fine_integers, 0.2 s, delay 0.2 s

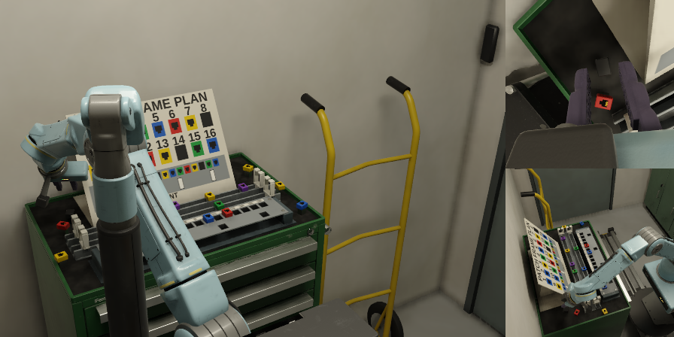R 740 88 111, 48 -22 -85, -42 -91 0, 27. Base. Camera -705 373 886, 77 -45 -46, -50 -87 1
73969,8763,11132,28437,-6252,8080,2673,0,0,0

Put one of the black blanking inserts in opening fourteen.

73967,8693,5746,28445,-6308,8107,2673,-1,0,0
